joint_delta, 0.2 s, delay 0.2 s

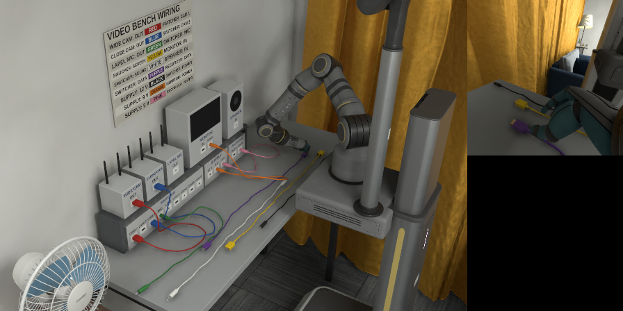R joints 45 58 40 109 109 -90 48, 335 -197 58, 7 -64 -76, -99 -11 -1, 15, tips 13 20 104, 13 59 105, 5 37 63. Torso joints 589. Base. Camera -453 1535 1174, 46 -72 -52, -84 -54 0

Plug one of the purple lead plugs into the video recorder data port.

R501515489479494504494501t500500500i500500500m500500499
